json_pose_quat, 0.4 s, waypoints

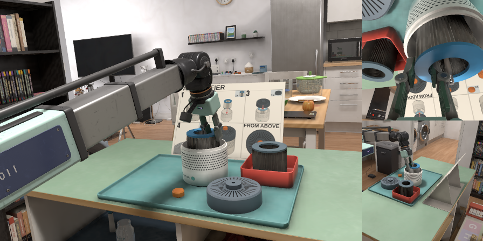R 834 -154 152, 34 -6 -94, 19 98 0, 23. Camera -44 -493 405, 87 44 -21, 43 -90 -8
{"arm": {"position": [0.834, -0.154, 0.152], "rotation": [0.177, 0.096, 0.979, -0.016], "gripper": 0.023}}

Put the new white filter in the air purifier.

{"arm": {"position": [0.835, -0.154, 0.142], "rotation": [0.177, 0.096, 0.979, -0.015], "gripper": 0.000}}
